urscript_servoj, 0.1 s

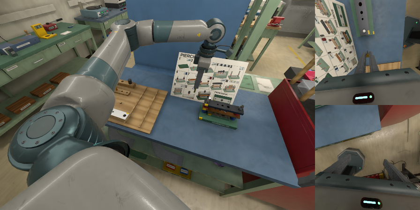R joints 68 54 -49 133 -84 115 -103, 439 -283 233, 0 0 -100, 0 -100 0, 128. L joints 95 41 -90 96 -86 93 -12, 636 240 219, -1 0 -100, -92 -38 1, 13. Torso joints 733. Base. Head 42 48. Camera 114 52 636, 49 45 -75, 67 -74 0
servoj([1.1919, 0.9362, -0.8632, 2.3275, -1.4629, 2.0104, -1.8060]) # right
rq_move(0) # right
servoj([1.6607, 0.7153, -1.5678, 1.6712, -1.4928, 1.6292, -0.2173]) # left
rq_move(230) # left
set_torso([0.733])
set_base([0.000, 0.000, 0.0000])
set_head([0.7344, 0.8444])

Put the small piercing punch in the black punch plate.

servoj([1.1913, 0.9371, -0.8624, 2.3279, -1.4624, 2.0093, -1.8066]) # right
servoj([1.6622, 0.5452, -1.5603, 1.5380, -1.4952, 1.6286, -0.1806]) # left
rq_move(254) # left
